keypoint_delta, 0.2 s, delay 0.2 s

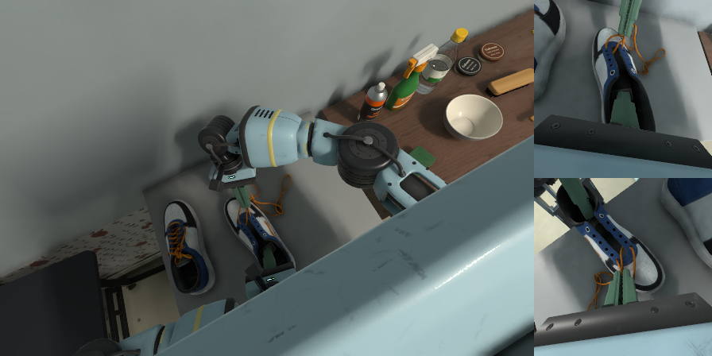R -133 658 168, 14 84 -53, -99 9 -12, 3. L -71 663 31, -18 73 66, 96 -2 28, 0. Base. Camera 744, -11 94 33, 99 11 0

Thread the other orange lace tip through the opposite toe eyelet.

R516498501489501496480503504 L500500500 B500500500
